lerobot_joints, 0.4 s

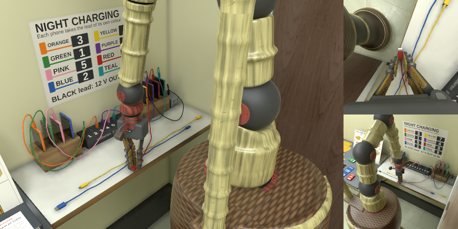R joints -6 10 47 110 0 12 73, 410 42 24, 0 0 -100, 92 39 0, 15. Torso joints 260. Base. Camera -239 533 695, 60 -62 -51, -72 -70 0
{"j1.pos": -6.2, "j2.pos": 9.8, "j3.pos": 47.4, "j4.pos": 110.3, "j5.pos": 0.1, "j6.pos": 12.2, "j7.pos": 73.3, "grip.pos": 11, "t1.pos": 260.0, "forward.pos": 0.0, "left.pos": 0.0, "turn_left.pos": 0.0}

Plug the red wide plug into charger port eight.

{"j1.pos": -8.4, "j2.pos": 3.4, "j3.pos": 40.8, "j4.pos": 111.9, "j5.pos": -4.7, "j6.pos": 23.4, "j7.pos": 82.8, "grip.pos": 10, "t1.pos": 260.3, "forward.pos": 0.0, "left.pos": 0.1, "turn_left.pos": 0.0}
